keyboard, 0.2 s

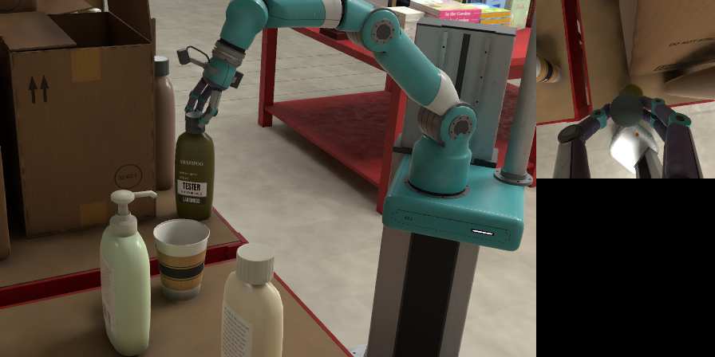R -111 470 1310, -39 91 -15, -36 0 93, 29, tips 0 -21 120, 10 22 122, -10 22 122. Camera 674, 2 41 91, 100 -5 0

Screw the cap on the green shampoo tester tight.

> e6 x15
